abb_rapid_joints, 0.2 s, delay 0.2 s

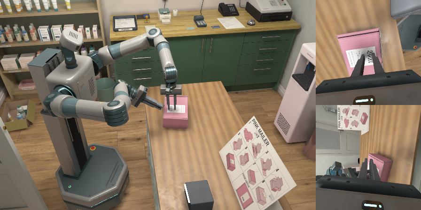R joints 107 19 -102 136 -141 94 21, 587 2 182, 85 16 -50, -49 -9 -87, 8. L joints 112 26 -113 97 105 -74 -15, 633 120 90, 5 1 -100, -98 -17 -6, 28. Torso joints 632. Base. Camera 900 -1170 1192, -21 74 -63, 97 26 -1
T_ROB_R: MoveAbsJ [107.0,18.7,-102.1,136.3,-140.7,94.1,20.9], vmax, fine, tool0;
T_ROB_R: g_MoveTo 8.0;
T_ROB_L: MoveAbsJ [112.2,25.9,-113.4,96.7,105.5,-74.3,-14.9], vmax, fine, tool0;
T_ROB_L: g_MoveTo 27.9;
Set_torso [632.3];
Set_base [0.0,0.0,0.0];

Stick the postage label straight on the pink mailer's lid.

T_ROB_R: MoveAbsJ [107.0,18.7,-102.0,136.4,-140.6,94.2,20.9], vmax, fine, tool0;
T_ROB_R: g_MoveTo 8.4;
T_ROB_L: MoveAbsJ [113.1,25.7,-111.1,93.1,110.1,-78.7,-18.4], vmax, fine, tool0;
T_ROB_L: g_MoveTo 28.1;
Set_base [0.1,-0.2,0.0];
